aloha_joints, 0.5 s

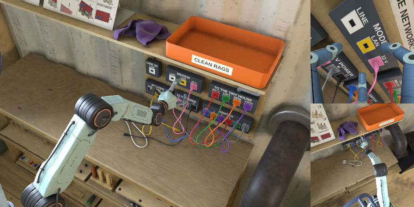R joints 14 34 96 158 43 -103, 751 -125 274, 99 1 -11, 6 -87 49, 78, tips 0 -48 147, 40 23 147, -40 23 147. Torso joints 283. Base. Camera -287 -632 1298, 61 38 -70, 52 -85 0
[0.244, 0.591, 1.667, 2.761, 0.744, -1.802, 0.55, 0.000, -0.048, 0.147, 0.040, 0.023, 0.147, -0.040, 0.023, 0.147, 0.283, 0.000, 0.000, 0.000]

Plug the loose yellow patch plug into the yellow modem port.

[0.319, 0.454, 1.879, 2.495, 0.808, -1.749, 0.63, 0.000, -0.053, 0.146, 0.046, 0.026, 0.147, -0.045, 0.027, 0.147, 0.283, 0.000, 0.000, 0.000]
